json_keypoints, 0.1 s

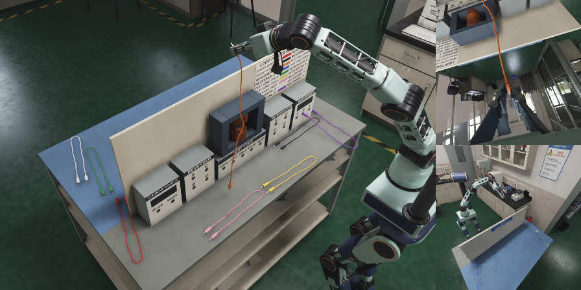R 551 406 1496, 84 -1 -54, 1 100 0, 11. Base. Camera -187 1140 2096, 53 -47 -70, -66 -75 0
{"arm": {"points": [450.1, 406.7, 1560.8, 550.9, 390.6, 1495.9, 551.1, 421.5, 1496.0]}, "base": [0.0, 0.0, 0.000]}

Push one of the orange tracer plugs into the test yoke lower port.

{"arm": {"points": [450.9, 430.3, 1557.0, 554.7, 429.5, 1495.9, 552.9, 449.5, 1496.0]}, "base": [0.1, 0.0, 0.000]}
